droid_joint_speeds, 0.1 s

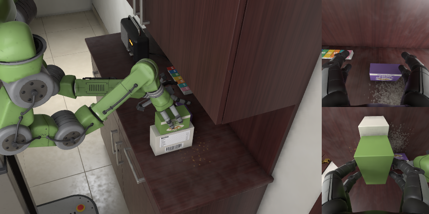R joints -12 -30 81 67 137 115 62, 538 -127 1052, 42 0 -91, 0 100 0, 68, tips 18 -43 146, 18 41 147, -18 42 147, -18 -42 147. L joints -28 -19 52 64 127 49 -58, 641 23 1001, 90 1 -43, 1 -100 0, 122, tips 18 69 147, 18 -69 147, -18 -69 147, -18 69 146. Torso joints 804. Camera 132 -980 1942, 29 69 -67, 93 -37 3

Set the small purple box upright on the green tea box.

[-0.02, -0.18, 0.36, 0.10, -0.25, 0.43, -0.25, 0.31, 0.000, 0.000, 0.000, 0.000, -0.010, 0.001, 0.000, 0.000, 0.000, 0.000, 0.000, 0.000, 0.00, 0.00, 0.00, 0.00, 0.00, 0.00, 0.00, 0.03, 0.000, 0.000, 0.000, 0.000, 0.000, 0.000, 0.000, 0.000, 0.000, 0.000, 0.000, 0.000, 0.000]
